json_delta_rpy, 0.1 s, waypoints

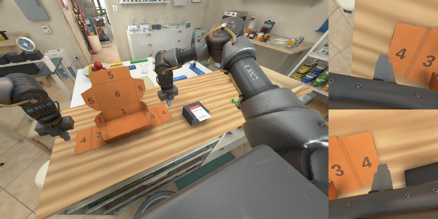R 574 -271 65, 0 -14 -99, 2 -99 14, 0. L 565 291 65, 0 14 -99, 2 -99 -14, 0. Base. Head -24 46. Camera 121 -33 547, 63 -28 -72, -41 -91 0

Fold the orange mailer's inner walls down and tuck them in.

{"right": {"position": {"x": 1.0, "y": 0.6, "z": -0.7}, "rotation": {"roll": 0.2, "pitch": -0.1, "yaw": -0.3}}, "left": {"position": {"x": 1.9, "y": -0.2, "z": -1.2}, "rotation": {"roll": -0.2, "pitch": 0.1, "yaw": -0.1}}, "base": {"forward": 0.2, "left": 0.0, "turn_left": 0.0}}
